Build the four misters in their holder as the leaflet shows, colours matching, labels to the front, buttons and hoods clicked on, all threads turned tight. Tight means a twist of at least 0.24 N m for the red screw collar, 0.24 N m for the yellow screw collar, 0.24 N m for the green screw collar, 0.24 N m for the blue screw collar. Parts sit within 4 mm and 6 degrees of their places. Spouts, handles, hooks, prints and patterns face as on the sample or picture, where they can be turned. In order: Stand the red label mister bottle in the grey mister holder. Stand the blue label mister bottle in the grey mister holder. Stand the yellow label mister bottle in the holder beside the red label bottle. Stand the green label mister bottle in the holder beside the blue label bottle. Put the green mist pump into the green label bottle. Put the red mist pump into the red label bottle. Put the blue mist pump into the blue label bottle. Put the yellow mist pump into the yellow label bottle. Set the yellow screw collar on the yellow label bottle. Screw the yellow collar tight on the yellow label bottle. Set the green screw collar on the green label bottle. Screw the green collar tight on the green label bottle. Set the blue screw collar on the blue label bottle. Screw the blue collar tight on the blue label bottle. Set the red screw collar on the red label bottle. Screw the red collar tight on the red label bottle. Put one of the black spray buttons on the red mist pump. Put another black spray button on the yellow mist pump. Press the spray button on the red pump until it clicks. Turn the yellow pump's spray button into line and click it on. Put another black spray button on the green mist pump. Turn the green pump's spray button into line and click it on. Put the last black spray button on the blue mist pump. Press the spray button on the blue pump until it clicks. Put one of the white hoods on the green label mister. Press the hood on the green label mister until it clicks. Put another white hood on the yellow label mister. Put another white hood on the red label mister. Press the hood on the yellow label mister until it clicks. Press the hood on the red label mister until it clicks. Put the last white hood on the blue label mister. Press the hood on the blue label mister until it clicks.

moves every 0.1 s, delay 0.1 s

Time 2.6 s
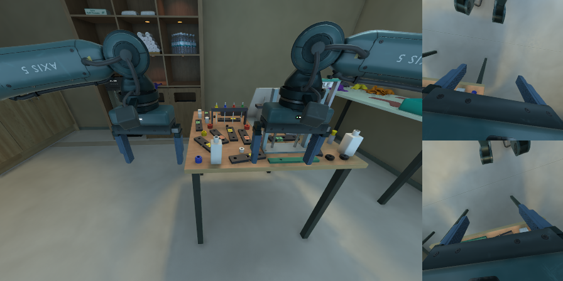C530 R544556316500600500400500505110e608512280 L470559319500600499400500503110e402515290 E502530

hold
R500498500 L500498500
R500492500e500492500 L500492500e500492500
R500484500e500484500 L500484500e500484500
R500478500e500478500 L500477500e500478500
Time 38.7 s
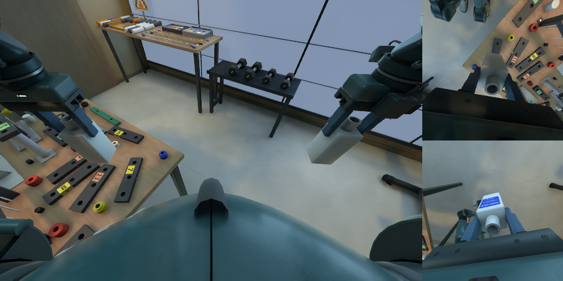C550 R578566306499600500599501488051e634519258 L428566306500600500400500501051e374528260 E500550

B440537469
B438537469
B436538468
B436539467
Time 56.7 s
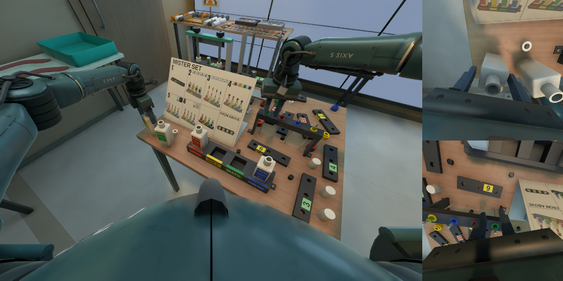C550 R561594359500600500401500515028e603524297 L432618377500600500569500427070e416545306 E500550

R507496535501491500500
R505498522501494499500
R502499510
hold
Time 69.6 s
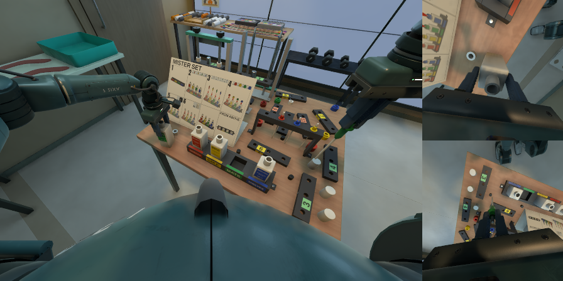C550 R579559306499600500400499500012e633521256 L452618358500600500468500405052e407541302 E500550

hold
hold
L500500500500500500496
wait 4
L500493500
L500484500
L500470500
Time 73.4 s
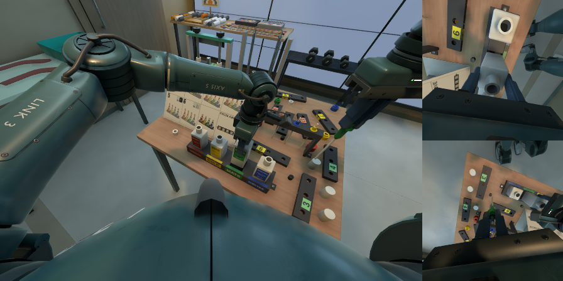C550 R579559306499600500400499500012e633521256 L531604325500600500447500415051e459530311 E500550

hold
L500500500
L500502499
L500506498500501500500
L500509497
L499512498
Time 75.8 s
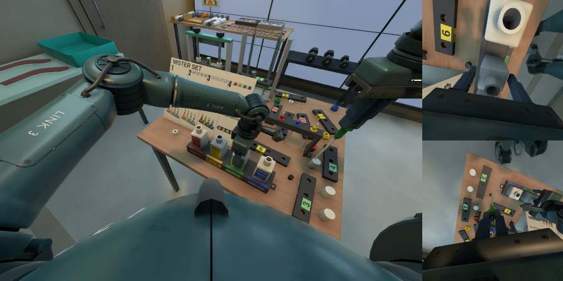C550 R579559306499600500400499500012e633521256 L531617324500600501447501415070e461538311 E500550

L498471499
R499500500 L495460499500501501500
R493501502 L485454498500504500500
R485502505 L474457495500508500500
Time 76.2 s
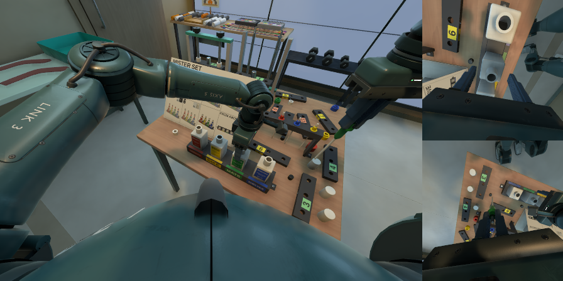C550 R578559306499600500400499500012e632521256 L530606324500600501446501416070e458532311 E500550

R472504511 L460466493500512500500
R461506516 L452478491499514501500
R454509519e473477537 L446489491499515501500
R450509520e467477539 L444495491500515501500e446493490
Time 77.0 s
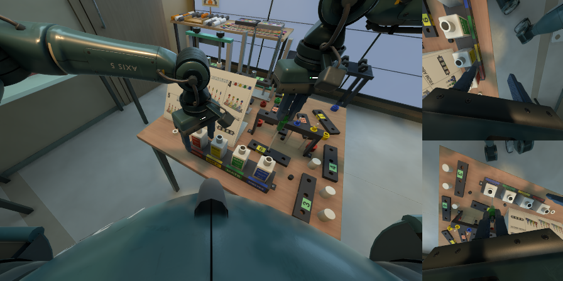C550 R547565319500600500400500500012e612507282 L492590317500600501419501442070e419521305 E500550

R468505513 L443497490500516500500
R480503508 L444497490500516501500
R492501504 L445497490500515501500
L444497490499516501500
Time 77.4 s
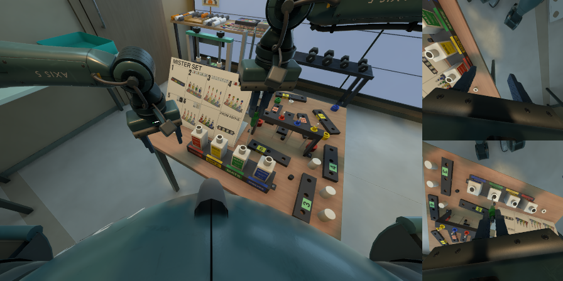C550 R533567325500600500400500501012e600505292 L468588313500600501407501462070e396523292 E500550

L444496490499516501500e461510453
R500500500 L444496491500516501500e466510450
L447496491500515501500e472511451
R500500500500501500500 L452497491499513501500
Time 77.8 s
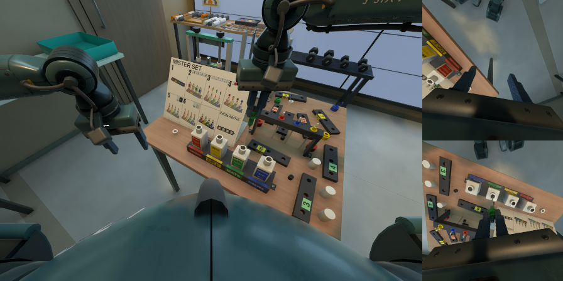C550 R532567325500600500400500500012e599505292 L445586309501600501401501485070e379527272 E500550

L465498494499510501500
L478499497499506501500
L490499499500503501500
hold
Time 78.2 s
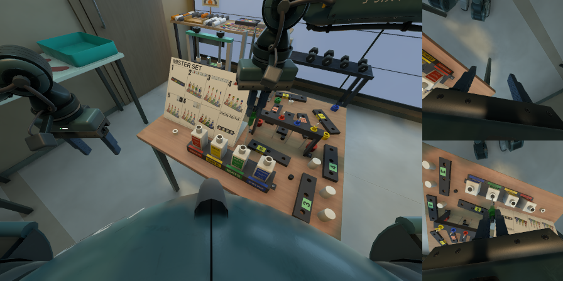C550 R532567325500600500400500501012e599505292 L429585306500600500400500500070e372532258 E500550

hold
hold
R499505499
R499511499500500501500
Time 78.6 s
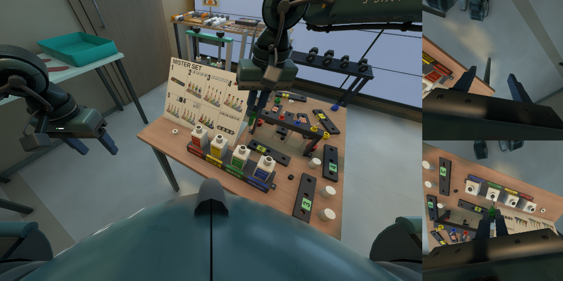C550 R532567325500600500400500501012e599505292 L428585306500600500400500500070e372532257 E500550

R499518499
R500525500
R500533500e500510506
R500538500e497512508
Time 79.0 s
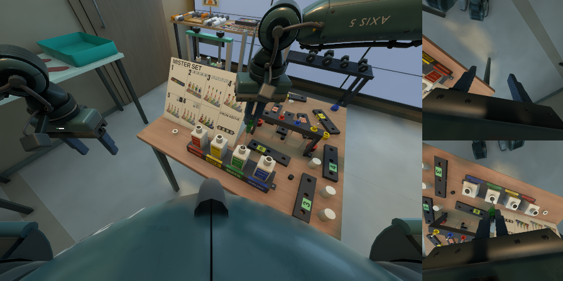C550 R532576325499600500400499501012e600509294 L428585306500600500400500500070e372532257 E500550

R500539500
R500538500
R499533500
R499527500
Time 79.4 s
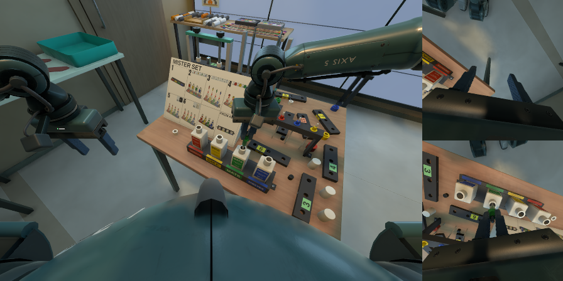C550 R532592325499600500400499501012e599515297 L428585306500600500400500500070e372532257 E500550

R500522500
R500520501
R500516501
R500510500
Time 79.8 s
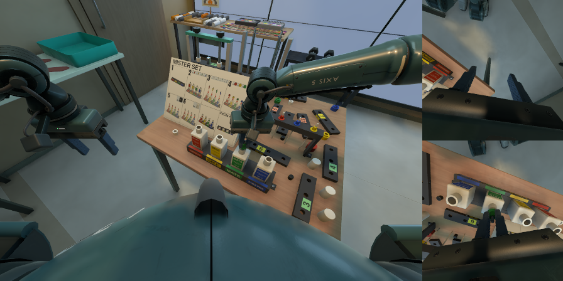C550 R532602325499600500400499501012e598520299 L428585306500600500400500500070e372532257 E500550

R501505499
hold
R501502500
hold
R501502500500500500516
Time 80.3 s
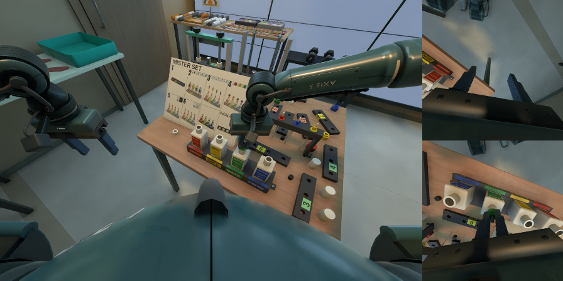C550 R532603325499600500400499501012e598521300 L429585306500600500400500500070e372532257 E500550

hold
hold
hold
R500500500
R500495500e499494499
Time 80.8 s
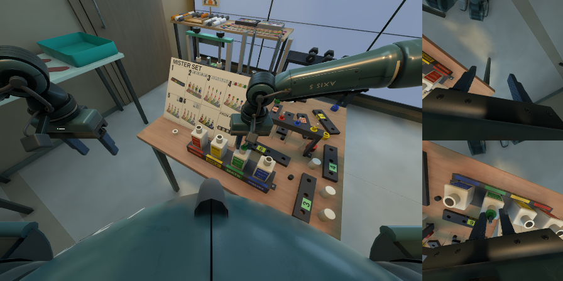C550 R532603325499600501400499501028e598521300 L429585306500600500400500500070e372532257 E500550

R501487500
R504476503
R509470508
R519470517
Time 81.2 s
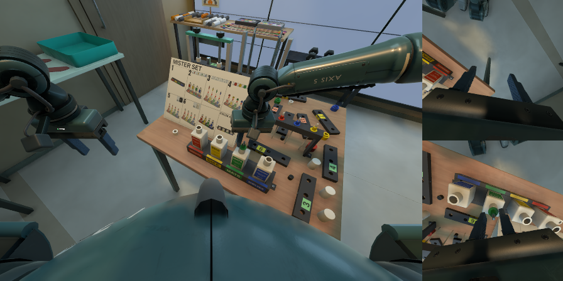C550 R533598325499600501400499501028e599518299 L429585306500600500400500500070e372532257 E500550

R529475525
R536486531
R540497535500501499500e511504493
R542504536
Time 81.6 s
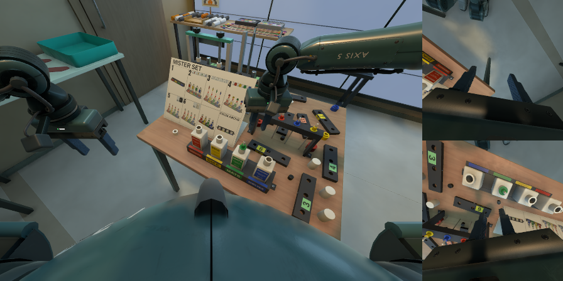C550 R543588335498600500400498501028e605517294 L428585306500600500400500500070e372532257 E500550

R542505537
R542506536
R542507537
R539506534500501500500
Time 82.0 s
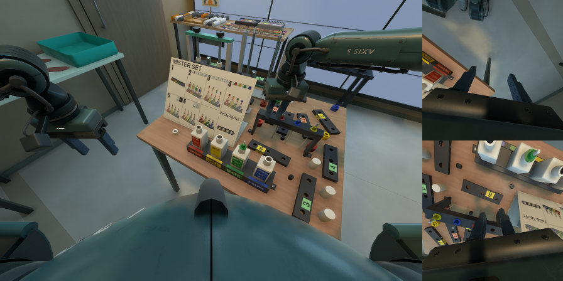C550 R561590350499600500400499502028e608520293 L428585306500600500400500500070e372532257 E500550

R534506530
R525504522
R516503514
R507501507501500499500
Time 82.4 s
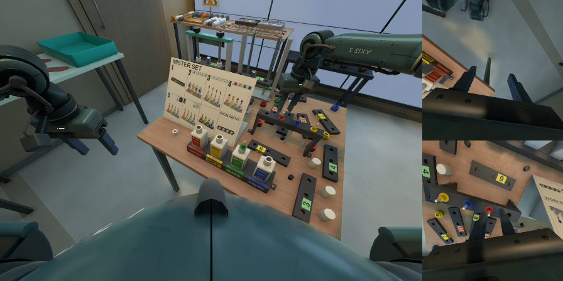C550 R576592362499600499400499503028e607525295 L428585306500600500400500500070e372532257 E500550

R502500503
hold
hold
R500505500
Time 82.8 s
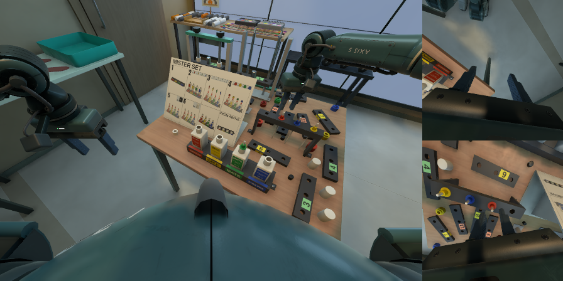C550 R578592364500600500400500503028e606525295 L429585306500600500400500500070e372532257 E500550

R501511500e499501501
R501520500
R500524500
R500522499
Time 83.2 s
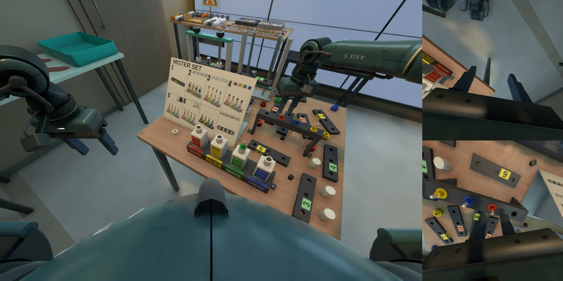C550 R578598364500600500400500503028e606526296 L429585306500600500400500500070e372532257 E500550

R500516500
R500509500
hold
hold
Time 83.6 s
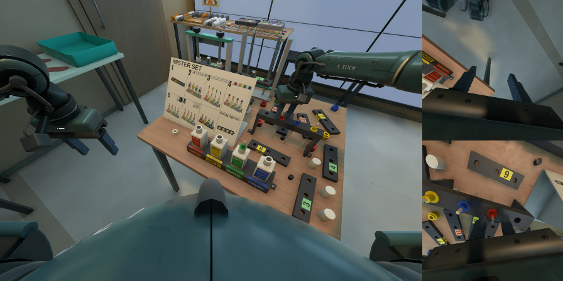C550 R578604364500600500400500503028e606530297 L429585306500600500400500500070e372532257 E500550

R500500500500500500481
hold
hold
hold
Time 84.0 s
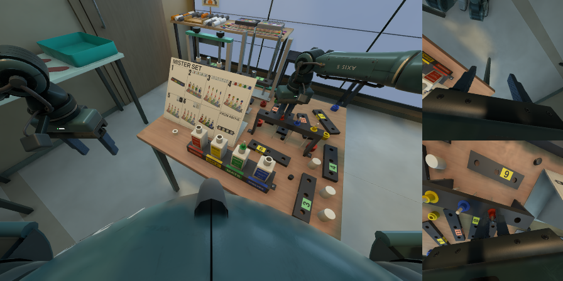C550 R578604364500600500400500503013e606530297 L429585306500600500400500500070e372532257 E500550

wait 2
R500493500
R500485500
R500472500
R500461499
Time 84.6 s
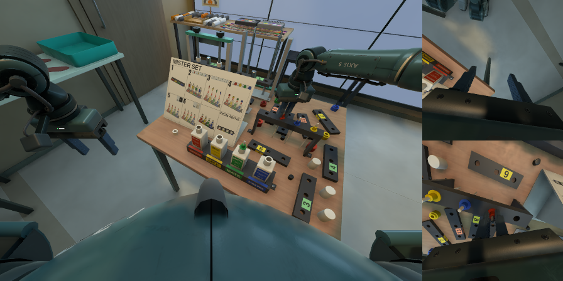C550 R578601364500600500400500503012e606529296 L428585306500600500400500500070e372532257 E500550

R500452500
R500448500e497477496
R499446500e495476496
R496446499e493477497
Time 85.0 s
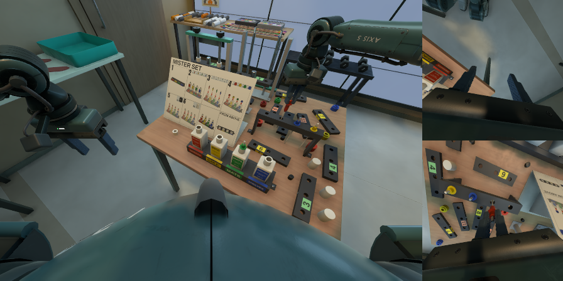C550 R578583364500600500400500503012e606521294 L428585306500600500400500500070e372532257 E500550

R488451497e490480499
R477457496e486481501
R463471494e483484504
R452485492
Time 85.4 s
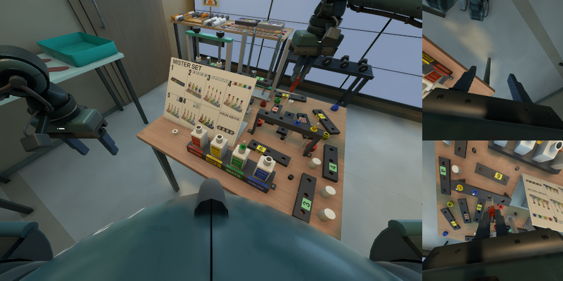C550 R573562363500600500400500503012e602512294 L428585306500600500400500500070e372532257 E500550

R447498491
R447504491
R447507491
R447508491
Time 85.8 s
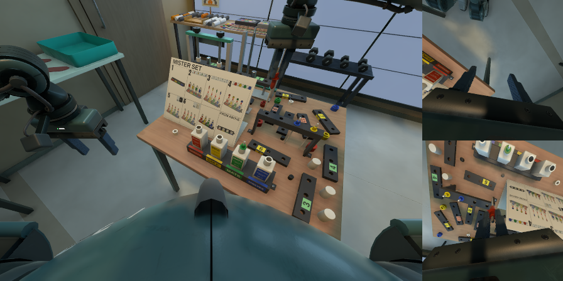C550 R552559360500600500400500503012e594509297 L429585306500600500400500500070e372532257 E500550

R447508491e471497510
R447508490e468496510
R448507490e467498509
R447508490e465501509
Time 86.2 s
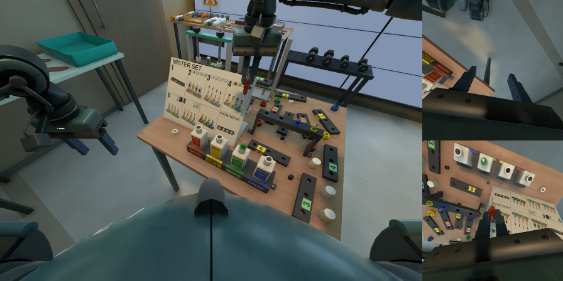C550 R530562356500600500400500503012e582507302 L429585306500600500400500500070e372532257 E500550

R447508491e462503509
R448507491e461503507
R451507492e462505505
R456507492e464505503
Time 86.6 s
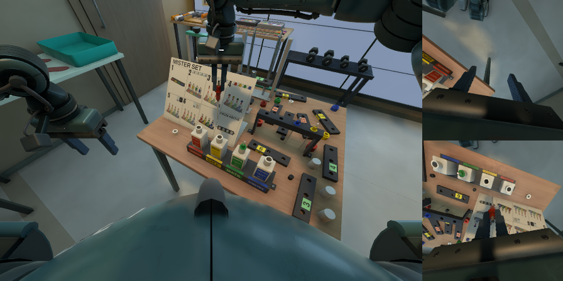C550 R507565352500600500400500503012e566508305 L429585306500600500400500500070e372532257 E500550

R468504494
R481502497500501501500 L500500500
R492501499
hold
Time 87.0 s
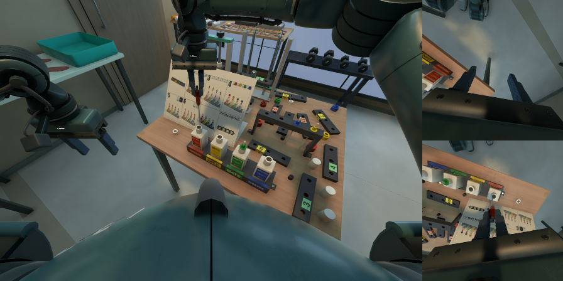C550 R493567350500600501400500504012e555510306 L429585306500600500400500500070e372532257 E500550

hold
hold
R500505500
R500510501
R500518501
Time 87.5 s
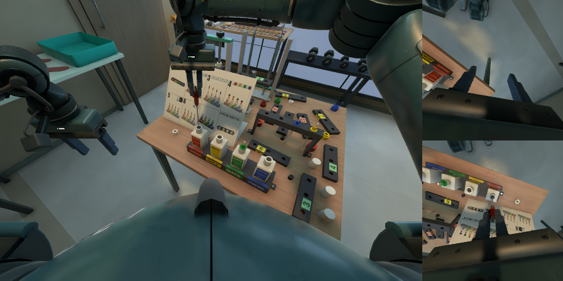C550 R493568350499600501400499504012e554510306 L428585306500600500400500500070e372532257 E500550

R500524501
R500533500
R500538500
R500540500
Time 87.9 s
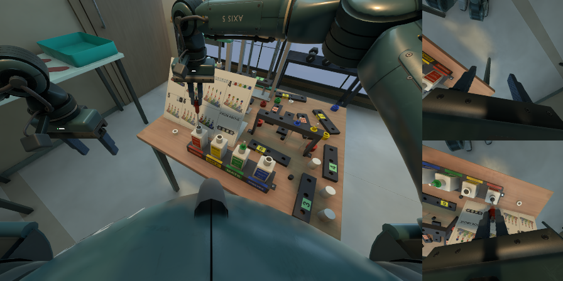C550 R493578350499600501400499504012e555515308 L428585306500600500400500500070e372532257 E500550

R500538501
R500533500
R500526500e498510502
R501522500e497508502
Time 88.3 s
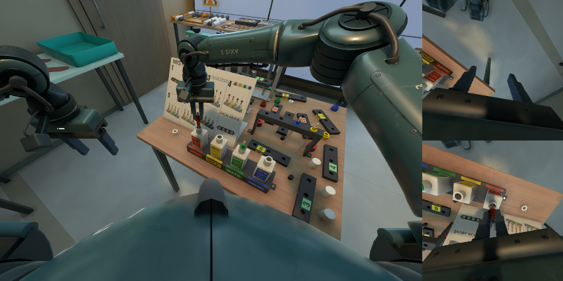C550 R493593350500600500400500504012e555523310 L428585306500600500400500500070e372532257 E500550

R501519500
R500516500
R500511500
R499505500
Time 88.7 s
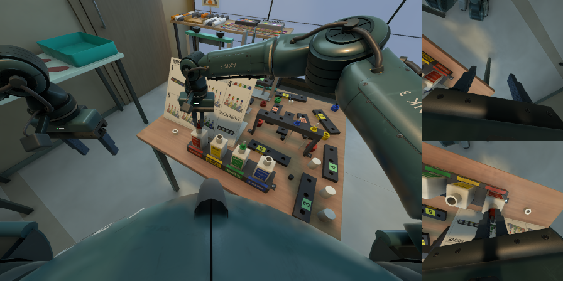C550 R493602350500600500400500504012e554526311 L428585306500600500400500500070e372532257 E500550

R500502500
hold
hold
R500502500499500500516
hold
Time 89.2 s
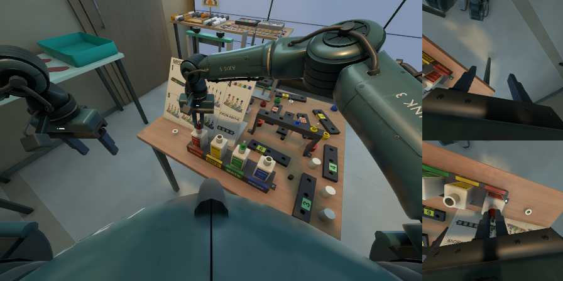C550 R493603350499600501400499504012e554527311 L428585306500600500400500500070e372532257 E500550

hold
hold
R500497499
R500492499
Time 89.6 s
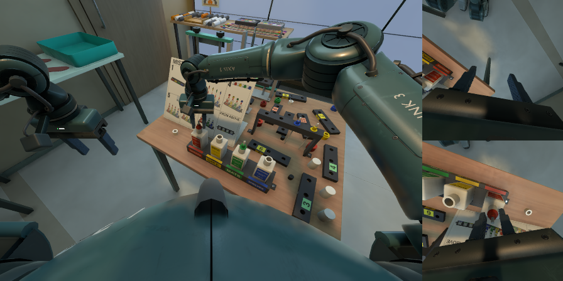C550 R493603350500600500400500504028e553527311 L428585306500600500400500500070e372532257 E500550

R502483500
R506474501
R515469502
R526470502
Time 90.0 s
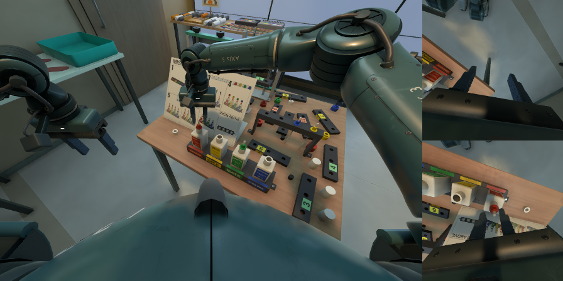C550 R494595350499600500400499504028e555524310 L428585306500600500400500500070e372532257 E500550

R537477502
R546488503e538486494
R550497504e540492493
R552501504
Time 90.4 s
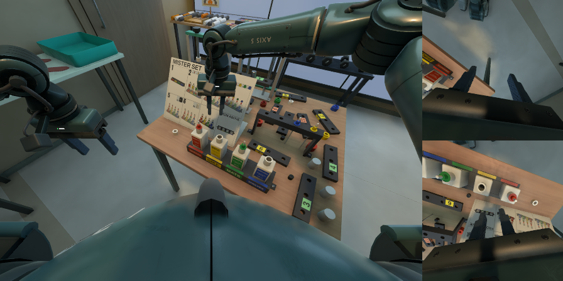C550 R511587351499600500400499504028e568517308 L428585306500600500400500500070e372532257 E500550

R552503504
R552503504
R552503504
R552503504501499499500e534499485
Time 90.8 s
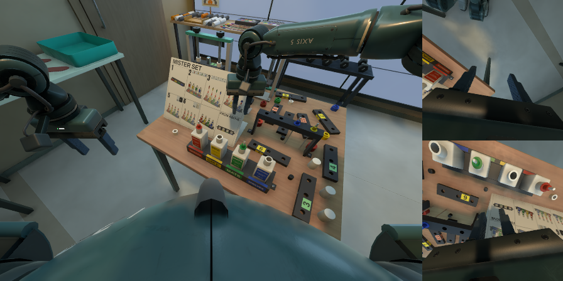C550 R533588353499600500400499504028e586517304 L428585306500600500400500500070e372532257 E500550

R553504504
R552504504
R553504503499500499500
R552504503
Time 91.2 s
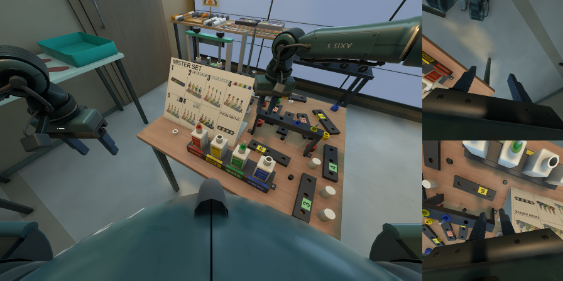C550 R555590354500600500400500503028e600518298 L428585306500600500400500500070e372532257 E500550

R552503503
R553503503e521503484
R550503503
R546502503
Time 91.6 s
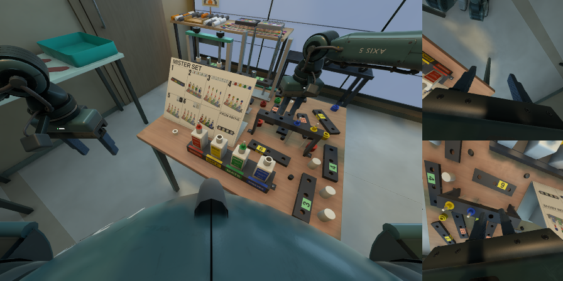C550 R577591355500600500400500503028e610521291 L428585306500600500400500500070e372532257 E500550

R536502502
R524502502
R512501502
R505500501
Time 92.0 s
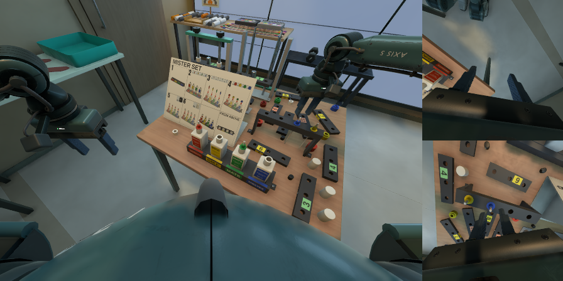C550 R590592356500600500400500503028e615523287 L428585306500600500400500500070e372532257 E500550

R501500500
hold
hold
R499506500
R499512499
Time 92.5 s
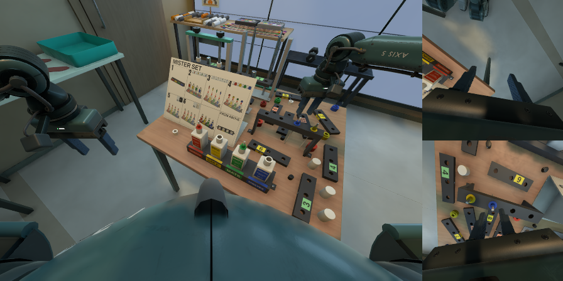C550 R591592356500600500400500503028e616523286 L428585306500600500400500500070e372532257 E500550

R500521499
R501525499
R500523500
R500516500
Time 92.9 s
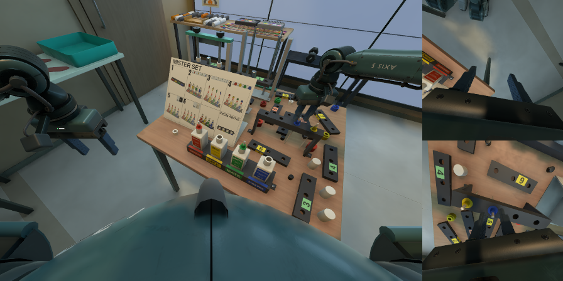C550 R591601355500600500400500503028e616526287 L428585306500600500400500500070e372532257 E500550

R500508500
hold
R500500500
R500500500499500500481
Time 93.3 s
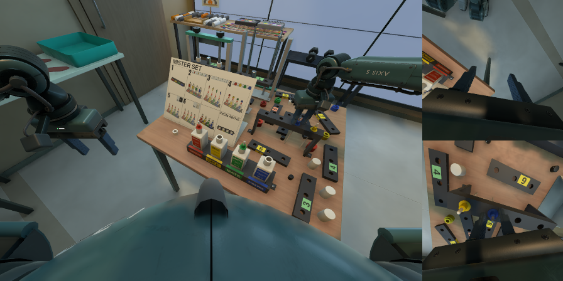C550 R591604355500600500400500503028e616528288 L428585306500600500400500500070e372532257 E500550

hold
R500500500500500500500
R500500500
hold
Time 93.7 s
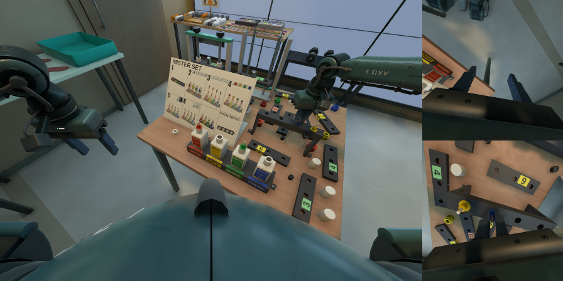C550 R591604355500600499400500503012e615528288 L428585306500600500400500500070e372532257 E500550

hold
R500494500
R500487500
R500474500e500487497
R500464500
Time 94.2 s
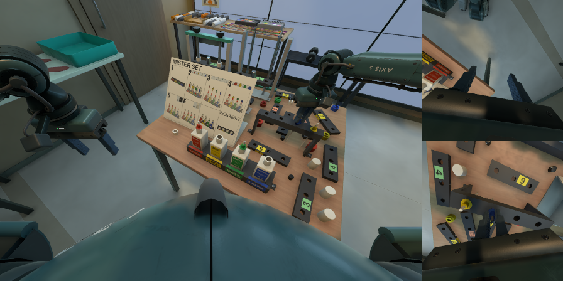C550 R591600355500600499400500503012e616527288 L428585306500600500400500500070e372532257 E500550

R499455500
R499451500
R500448500
R499448499e495479496
